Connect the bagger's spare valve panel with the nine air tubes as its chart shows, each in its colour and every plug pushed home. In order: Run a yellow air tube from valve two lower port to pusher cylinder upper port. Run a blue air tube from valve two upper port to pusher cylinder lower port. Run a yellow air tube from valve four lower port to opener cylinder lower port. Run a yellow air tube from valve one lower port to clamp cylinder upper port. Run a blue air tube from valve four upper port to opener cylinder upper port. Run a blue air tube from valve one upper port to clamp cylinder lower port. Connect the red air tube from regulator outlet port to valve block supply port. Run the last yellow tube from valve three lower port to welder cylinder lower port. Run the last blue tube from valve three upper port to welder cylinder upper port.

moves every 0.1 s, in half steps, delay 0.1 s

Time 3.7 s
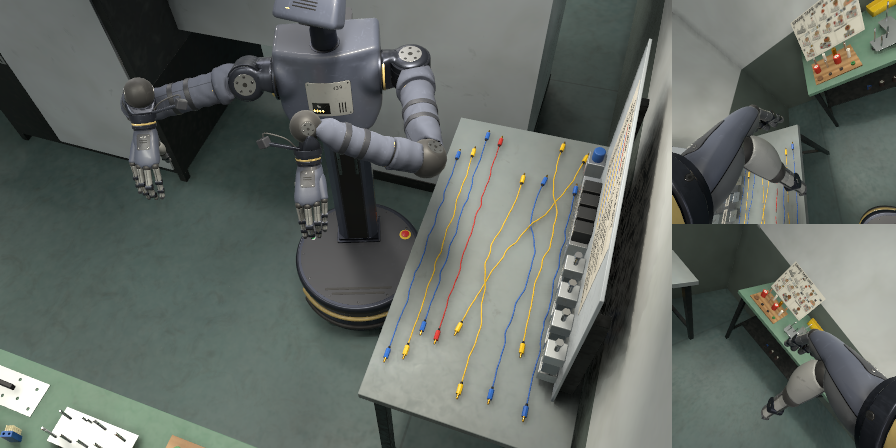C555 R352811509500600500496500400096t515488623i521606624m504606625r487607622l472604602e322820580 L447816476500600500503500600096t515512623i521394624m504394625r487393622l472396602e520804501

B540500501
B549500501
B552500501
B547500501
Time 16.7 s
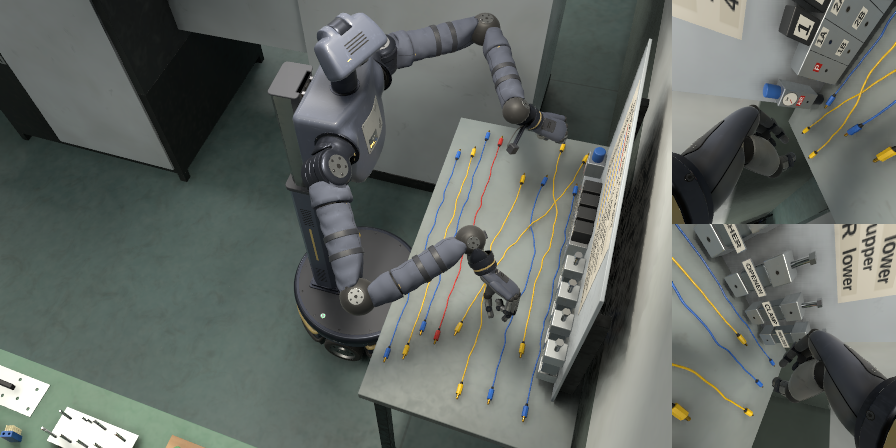C555 R563886434480581445594501467011t515528624i515564626m506544574r490540566l479539560e475861443 L622883580524583550409501542010t515471624i515436626m506456574r490460566l478461560e573828645

R549568490485500504500 L547566561516502492500
R543564491488498503500 L545568557515502493500
R536558491489498502500 L540566548513502495500e495520507
R530552492490500503500 L531560539511502495500e497518500
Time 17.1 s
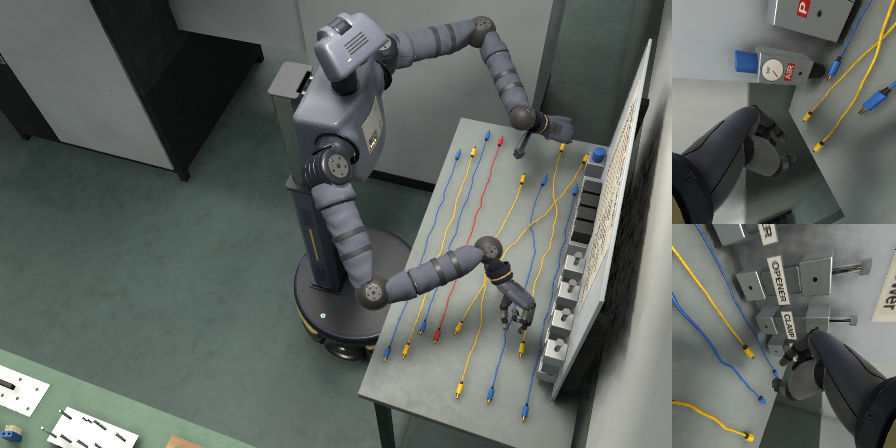C555 R573900432478574437595500467011t515528625i515565626m506544574r490540566l479539560e483867449 L632898593528575559410499544011t515471624i515435626m506456574r490460566l478461560e572834648

R525544493493500503500 L525552530507502493500e497518500
R520538492494500501500 L520546524506502495500
R515530496 L514536518504502498500
R511522498497500500500 L508528513503500500500
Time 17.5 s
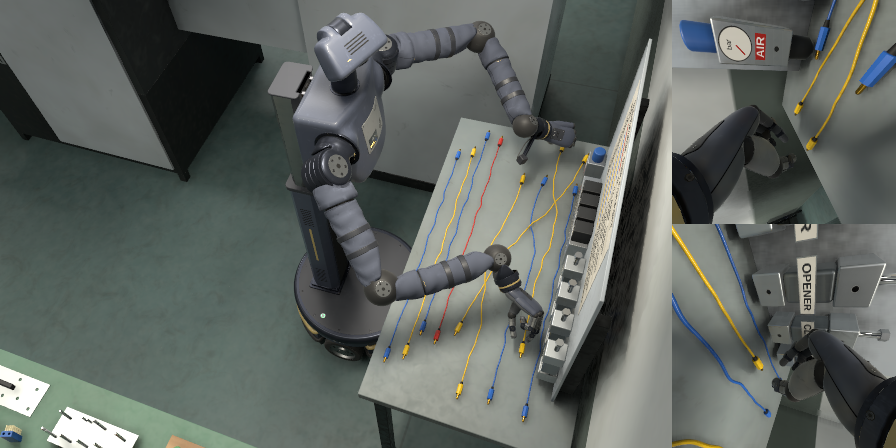C555 R578908431477571434594500467011t515528625i515565626m506544574r490540566l479539560e488870453 L637908599531571563411500545011t515471624i515435626m506456574r490460566l478461560e571838647

R506512499 L505514506501500498500
R501504498 L502504501
hold
hold
hold
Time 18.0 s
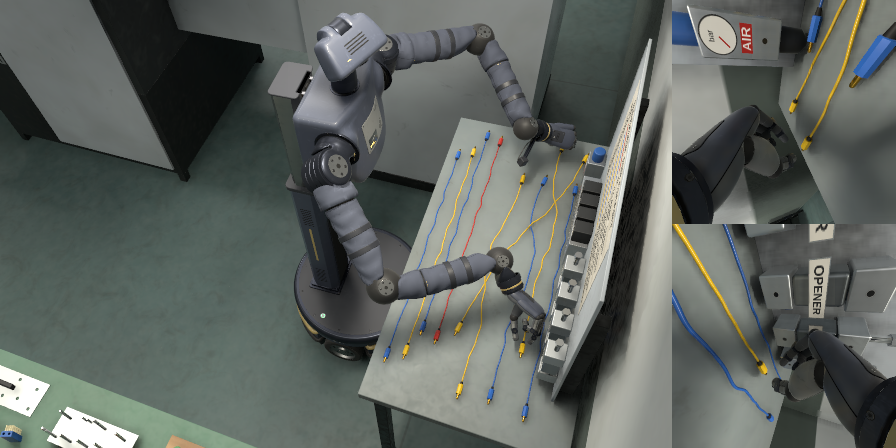C555 R579910430477570433594500467011t515528625i515565626m506544574r490540566l479539560e488870454 L638910600532571563411500545011t515471624i515435626m506456574r490460566l478461560e571839647

L500500500e495520504
Le486540512
Le482548514
Re501494496 Le479552512
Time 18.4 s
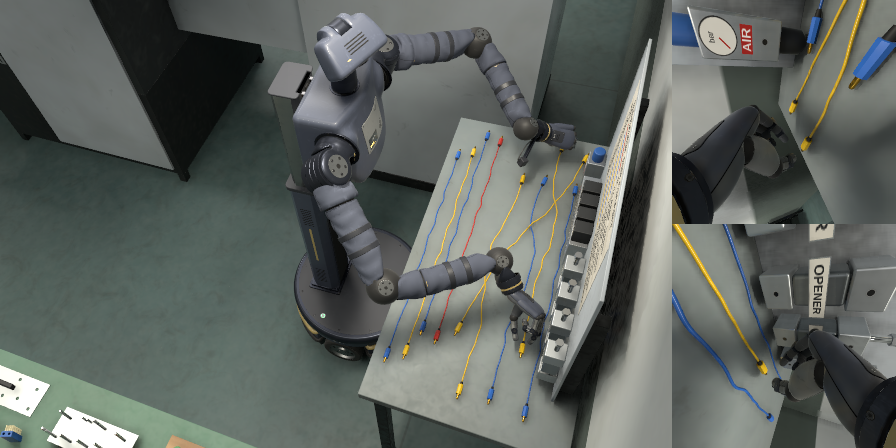C555 R579910430477570433594500467011t515528625i515565626m506544574r490540566l479539560e488870454 L638910600532571563411500545011t515471624i515435626m506456574r490460566l478461560e569846649

Le477556508
Le478554504
Le477550501
Le475554497
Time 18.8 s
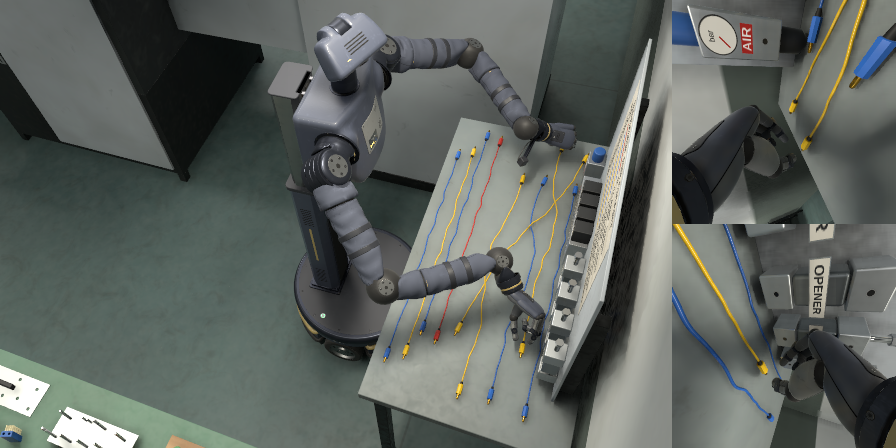C555 R579910430477570433594500467011t515528625i515565626m506544574r490540566l479539560e488870453 L638910600532571563411500545011t515471624i515435626m506456574r490460566l478461560e564858650

Le473556493
L498500499e471554489
Le470552486
R500500500 Le470552481
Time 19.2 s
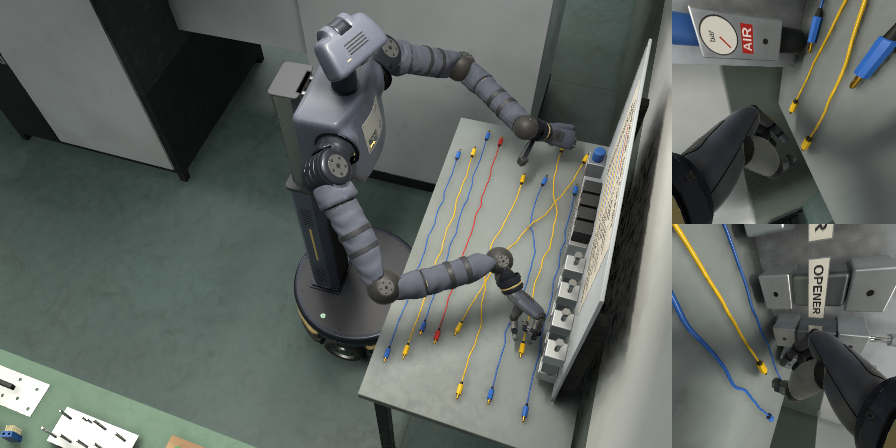C555 R579910430477570433594500467011t515528625i515565626m506544574r490540566l479539560e488870453 L638910599532571563411500545011t515471624i515435626m506456574r490460566l478461560e557869648

Le467552477
Le465552473
Le466550468
Le465548463
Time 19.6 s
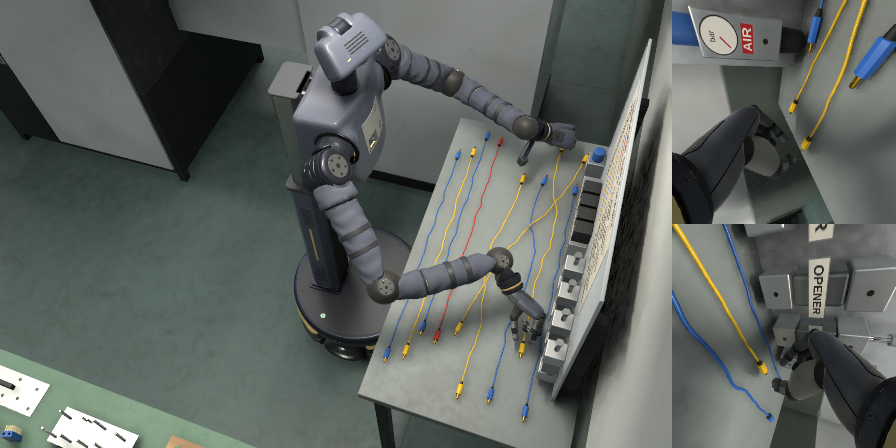C555 R579910430477570433594500467011t515528625i515565626m506544574r490540566l479539560e489870453 L638910600531571563411500545011t515471624i515435626m506456574r490460566l478461560e550881642

Le464546457
Le463544452
Le462540446
Le463534442
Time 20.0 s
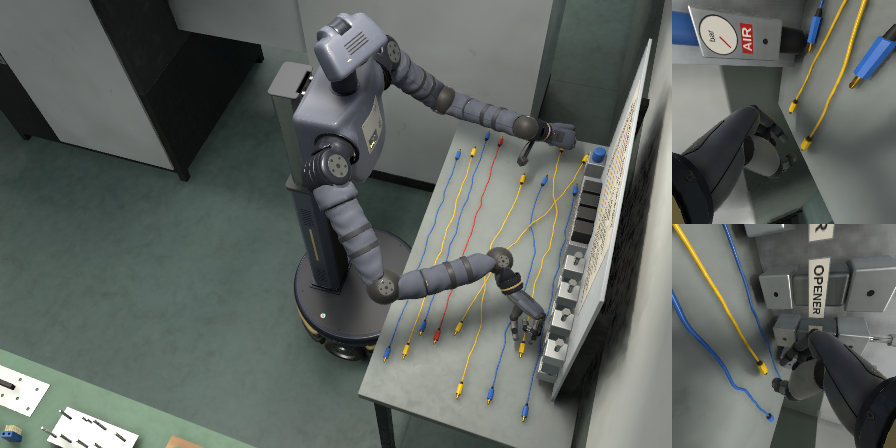C555 R579910430477570433594500467011t515528625i515565626m506544574r490540566l479539560e489870453 L638910600532571563411500545011t515471624i515435626m506456574r490460566l478461560e542890631

L500500500e472524453
Le486512478
hold
hold
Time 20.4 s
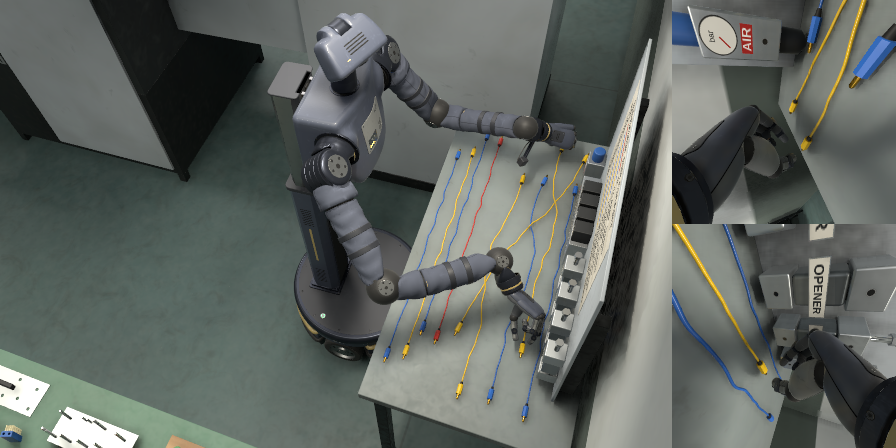C555 R579910430477570433594500467011t515528625i515565626m506544574r490540566l479539560e489870453 L638910600532571563411500545011t515471624i515435626m506456574r490460566l478461560e538894625

hold
R500518500 L498518499
R501536498500498500500 L497536498
R500540500 L497538498
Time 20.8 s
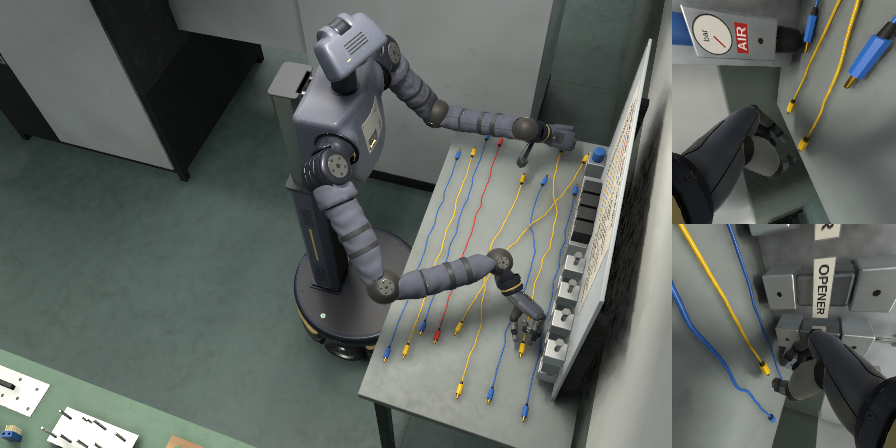C555 R579913430477570433595500468011t515528625i515565626m506544574r490540566l479539560e488871454 L638914599532571563411500545011t515471624i515435626m506456574r490460566l478461560e537894625

R500532500 L498530499501502498500
R500522500 L498522499
R500516500 L497514500
L500508500
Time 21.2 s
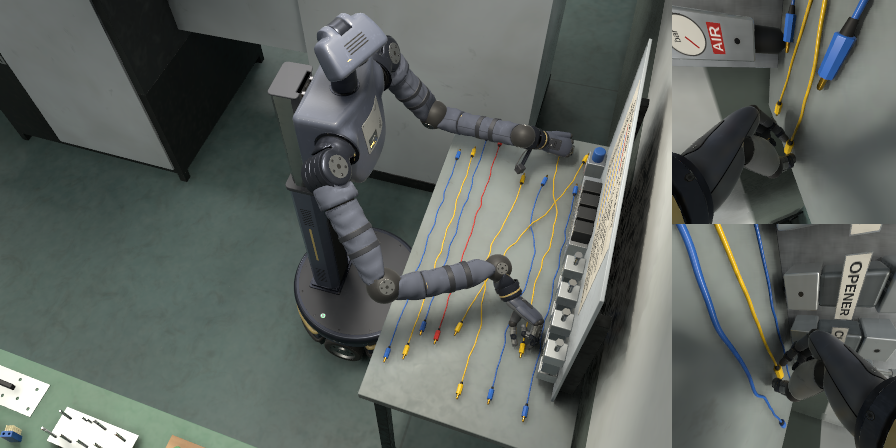C555 R579919430477570433595500468011t515528625i515565626m506544574r490540566l479539560e488873456 L637919599533570563411500546011t515471624i515435626m506456574r490460566l478461560e536895625

L500504500
hold
hold
Rt500506500i500495500 Lt500496500i500504500
Rt500507500i500494500 Lt500495500i500505500
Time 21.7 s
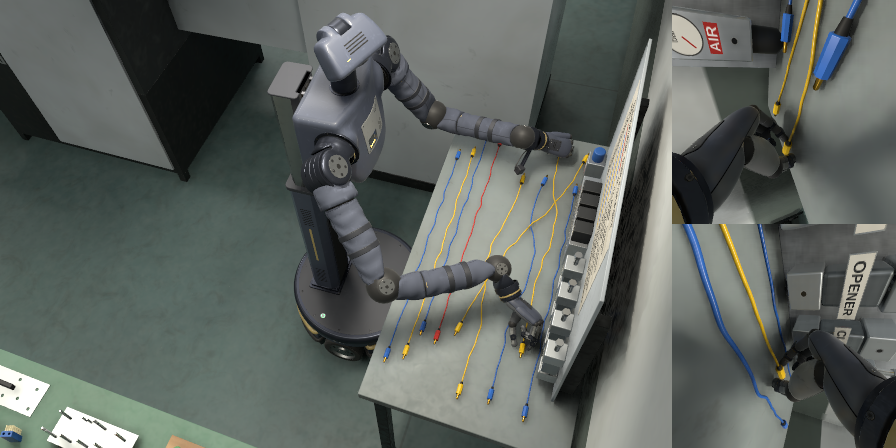C555 R579919430477570433595500468010t514529625i515565626m506544574r490540566l479539560e488873456 L637919599533570563411501546010t515471624i515436626m506456574r490460566l478461560e535895625

Ri501493500 Li500506500
Rt500506500i501492500 Lt500496500i501507499
Rt500505500i501492500 Lt500496500i501507499
Rt501504499i501493498 Lt500498500i500504499
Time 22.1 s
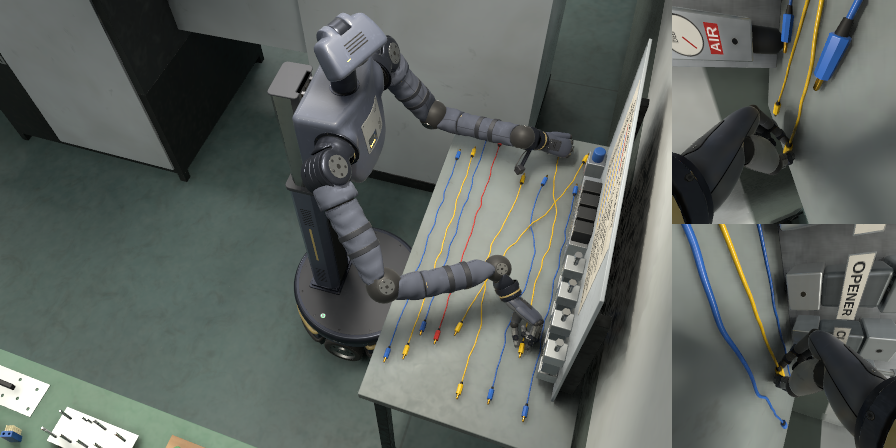C555 R579919430477570433595500468002t514535625i515560627m506544574r490540566l479539560e488873456 L637919599533570563411501546003t515466625i515440626m506456574r490460566l478461560e535895625

Rt502509496i502489495m500500498r500500498l500500498 Lt501496498i501507498r500500499l501500499
Rt503515494i503484493m500500497r500500497l501500497 Lt501490497i502512496m500500497r500500497l501500497
Rm500500497 Lt502486495i503516494
Rt502515495i503484494m500500497r500500497l501501497 Lm500500497r500500497
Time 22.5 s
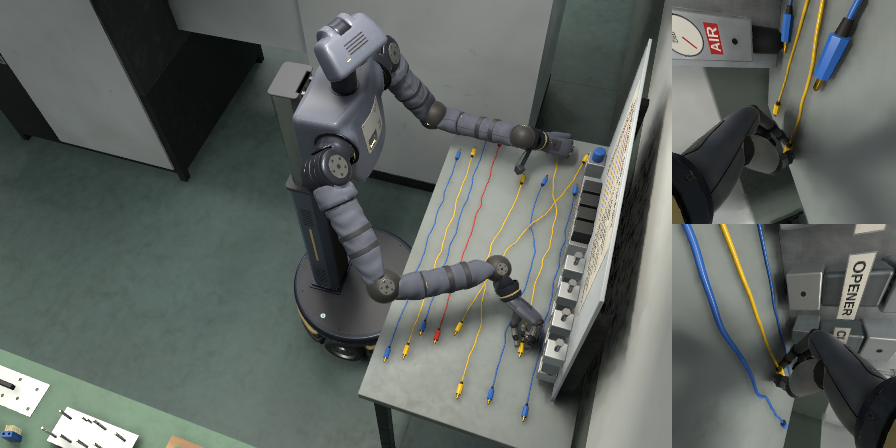C555 R579919430477570433595500468001t515535624i516559626m506544572r490540564l479539557e488873456 L637919599533570563411501546002t515466624i516442626m506456572r490460564l479461557e535895625

Rm500500497r500500497 Lm500500497r500500497l500500498
Rm500500497l500500498 Lm500500497l501500498
Rm500500497r500500497l500500498 Lm500500497r500500497l501499498
R500500500 L500500500m500500497r500500497l500499498
R500498500m500500497r500500497l500501498 L500498500
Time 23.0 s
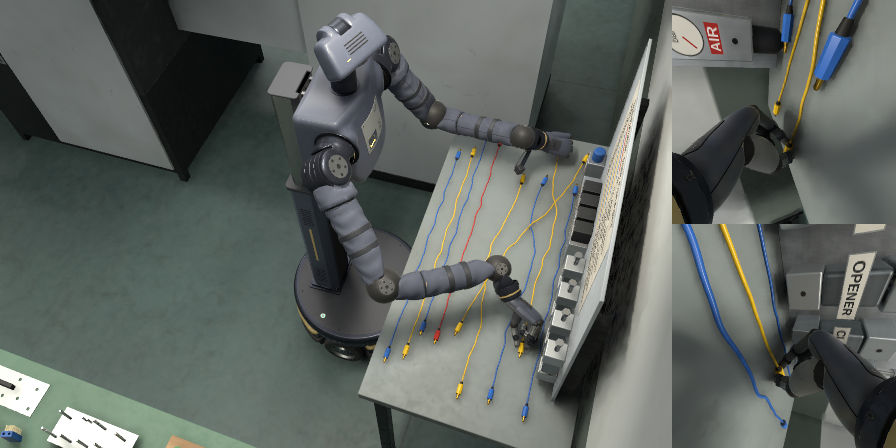C555 R579919430477570433595500468001t515535624i516559626m506544568r491540560l479540554e488873456 L637919599533570563411501546001t515465624i516442626m506456568r490460560l479460555e536895625

R500496500 Lm500500497r500499497l500500498
Rt501510497i501489496m500500497r500501498l500501498 Lt501491497i501510497m500500497l500499498
R500498500t501507498i501493498m500501498 Lt501494498i501506498
Rr499502499 Lm500499499r499498499
